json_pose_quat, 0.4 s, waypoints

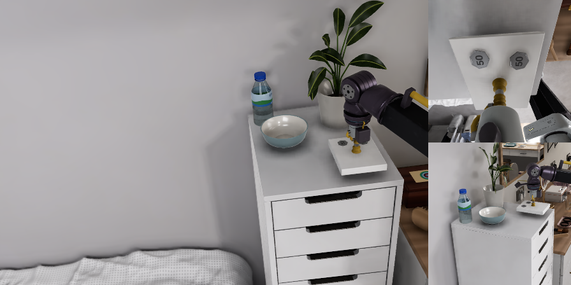R 725 -171 44, 0 0 -100, -58 -82 0, 0. Camera 237 764 768, 63 -56 -54, -72 -68 -13
{"arm": {"position": [0.725, -0.171, 0.044], "rotation": [0.002, 0.953, -0.302, 0.000], "gripper": 0.000}}

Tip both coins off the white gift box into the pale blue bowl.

{"arm": {"position": [0.788, -0.119, 0.089], "rotation": [0.003, 0.929, -0.369, 0.000]}}
